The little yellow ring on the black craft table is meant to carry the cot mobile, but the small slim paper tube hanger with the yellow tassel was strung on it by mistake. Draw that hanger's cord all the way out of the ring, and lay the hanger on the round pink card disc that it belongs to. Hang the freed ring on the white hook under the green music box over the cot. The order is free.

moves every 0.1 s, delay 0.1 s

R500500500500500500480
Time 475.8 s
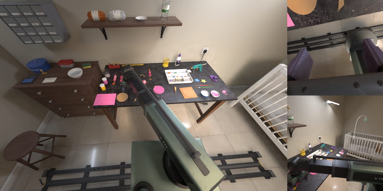C551 R469648386500600500600500505094e481600364

R504500509501496498500
R511500523502490496500
R519500538503484493500
R524499549504479490500
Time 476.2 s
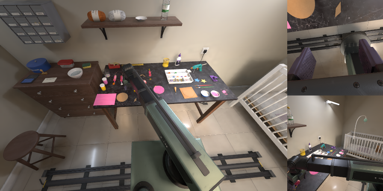C551 R472648393504600502599496515075e481600368

R527498555503476488500
R528497556502475487500
R529496555501475486500
R529495555499475486500
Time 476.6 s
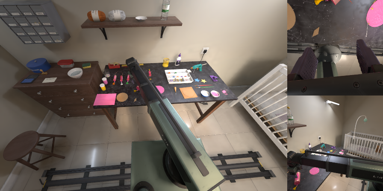C551 R484647417519598510585478549074e484600386

R529494555497474485500
R530493554496474484500
R529492553495475484500
R529491553494475483500
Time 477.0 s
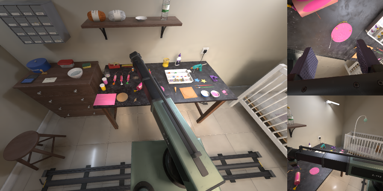C551 R497645440536592515553467578074e487600407

R528490553492475483500
R528489551491477483500
R524490545491479484500
R520491537491483486500
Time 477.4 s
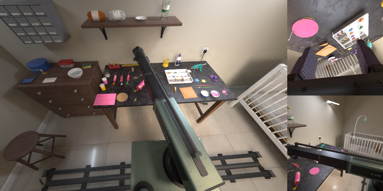C551 R510640463551584519514470595074e491600427

R517491533492485488500
R515492530493487489500
R513493525494489491500
R509495517495493494500
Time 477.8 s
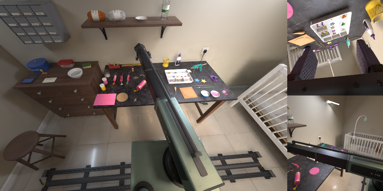C551 R517637477561577521488483598074e493600441

R504497507498497497500
R501499501
hold
hold
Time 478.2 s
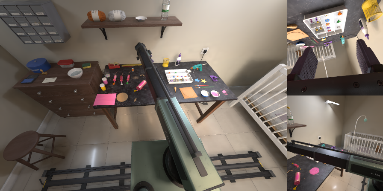C551 R519636480563575522483486598074e494600445

R499501500
R499505500e499505500
R500510500e500510500
R500516500e500516500
R500521500e500520501
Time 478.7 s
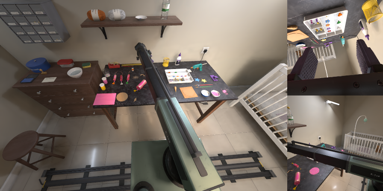C551 R519636480563575522483486598074e494600445

R500525500e501522501
R500528500e503522501
R500528500e502522501
R500527500e501521501
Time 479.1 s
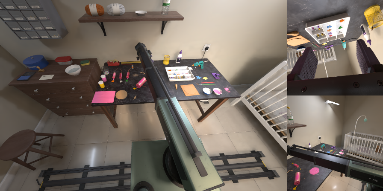C551 R519636480562576521483486598074e494600445

R500526500e500521501
R500525500e500521501
R500526500e500522501
R500526500e500521501
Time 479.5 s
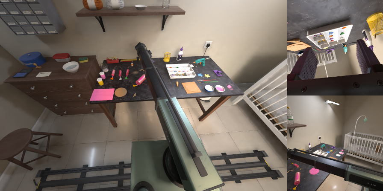C551 R519637480561576521483486598074e494600445

R500526500e500521501
R500525500e500521501
R500525500e500521501
R500526500e500521501
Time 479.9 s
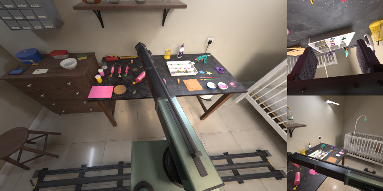C551 R519637480561576521483486598074e494600445

R500525500e500522501
R500525500e500522501
R500525500e500521501
R500525500e500521501
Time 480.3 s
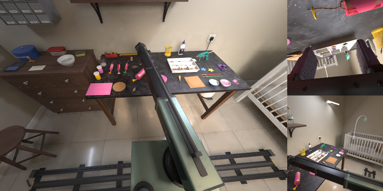C551 R519637480562576521483486598074e494600445

R500522500e499521500
R500517500e498519500
R499510500e498511500
hold
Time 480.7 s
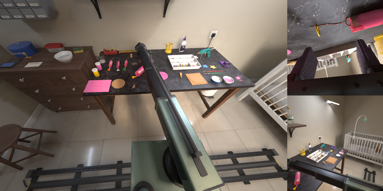C551 R519636480563575522483486598074e494600445

R500500500
hold
hold
hold
R499502496498502501460
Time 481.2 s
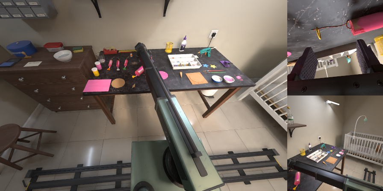C551 R519636480563575522483486598074e494600445

R498504491496504503460
R497507489495505505460
R497510488494505508500
R498513492494503511461
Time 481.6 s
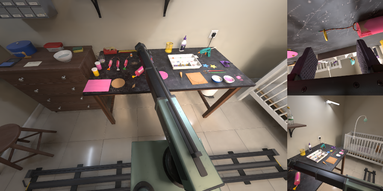C551 R518638477560578515488490599069e494600445

R499513497495501513500
R500513500496500515500
R501511500497500515500
R500508500497499512500
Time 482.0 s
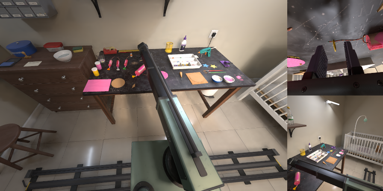C551 R517643475545589507492496600034e500600447

R500505500498499508500
R500502500499500504500
hold
hold
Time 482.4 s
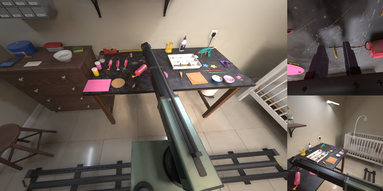C551 R517646475533594505492498600030e506600448

R500500501500500500470
hold
R500500500
hold
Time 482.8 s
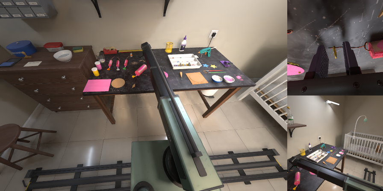C551 R517646475533594505492498600023e506600448

hold
hold
hold
hold
R501499497500500499500
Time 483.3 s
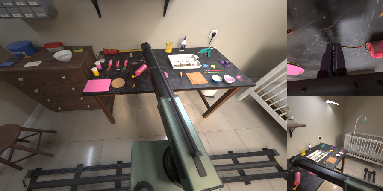C551 R517646475533594505492498600002e506600448

R501498493499500498500
R501498490499500497500
R501498488499500496500
R501497487500500495500
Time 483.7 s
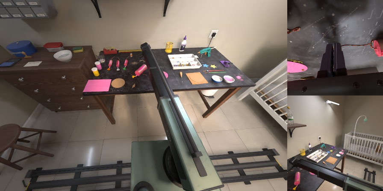C551 R518645471536593504492499600002e505599446

R501495488500500494500
R501493489500500491500
R501492491501500490500
R500493493501500491500
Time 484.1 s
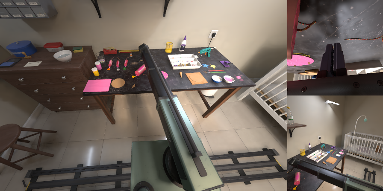C551 R518643466546589504492500600002e501600440

R500495496500501493500
R500498498
hold
hold
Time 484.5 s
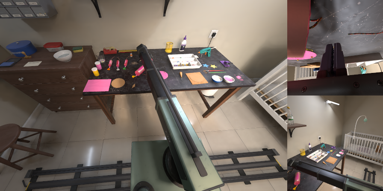C551 R518641465553585504493500600002e498600438

hold
R500499500
R500496500e500496499
R500491500e500491499
R500487500e500487499
R500483500e500483499
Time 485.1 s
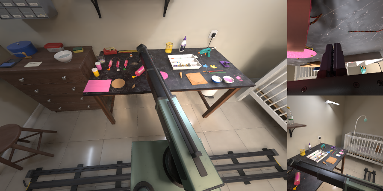C551 R518641465553585504493500600002e498600438

R500479500e499480499
R500475500e499478499
R500471500e497478499
R500472500e498478499
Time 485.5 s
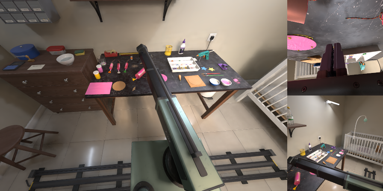C551 R518641465553584504493500600002e497600438

R500473500e499479499
R500474500e500479499
R500475500e500479499
R500473500e500479499
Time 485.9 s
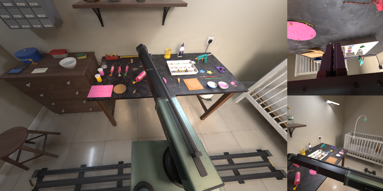C551 R518640465555584504493500600002e497600438

R500473500e499479499
R500473500e500479499
R500474500e500479499
R500474500e500479499
